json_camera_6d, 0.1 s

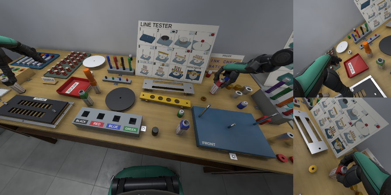R 378 -74 503, -1 63 78, -33 -73 59, 21, tips 15 28 124, 24 65 125, 6 64 125, -10 40 61, -21 40 55. L -434 -106 359, -1 62 78, -17 77 -62, 96, tips 15 12 123, 21 -106 124, 4 -106 125, -13 -107 122, -28 -104 102. Base. Camera 423, 1 -62 -78
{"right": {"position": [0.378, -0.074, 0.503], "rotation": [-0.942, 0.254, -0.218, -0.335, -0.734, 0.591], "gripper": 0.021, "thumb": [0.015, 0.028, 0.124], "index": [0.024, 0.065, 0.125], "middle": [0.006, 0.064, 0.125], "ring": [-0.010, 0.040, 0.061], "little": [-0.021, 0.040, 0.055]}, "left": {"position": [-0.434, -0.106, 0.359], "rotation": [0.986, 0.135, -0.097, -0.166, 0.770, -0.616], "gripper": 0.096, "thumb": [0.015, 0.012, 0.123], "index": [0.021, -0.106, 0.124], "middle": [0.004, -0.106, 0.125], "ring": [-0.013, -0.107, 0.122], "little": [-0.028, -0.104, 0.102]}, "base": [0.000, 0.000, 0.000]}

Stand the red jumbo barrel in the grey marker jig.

{"right": {"position": [0.371, -0.089, 0.484], "rotation": [-0.942, 0.254, -0.218, -0.334, -0.734, 0.591], "gripper": 0.006, "thumb": [0.016, 0.044, 0.119], "index": [0.023, 0.058, 0.122], "middle": [0.006, 0.056, 0.122], "ring": [-0.010, 0.040, 0.058], "little": [-0.021, 0.040, 0.053]}, "left": {"position": [-0.434, -0.106, 0.359], "rotation": [0.986, 0.135, -0.097, -0.166, 0.770, -0.616], "gripper": 0.096, "thumb": [0.015, 0.012, 0.123], "index": [0.021, -0.106, 0.124], "middle": [0.004, -0.106, 0.125], "ring": [-0.013, -0.107, 0.122], "little": [-0.028, -0.104, 0.102]}, "base": [0.000, 0.000, 0.000]}
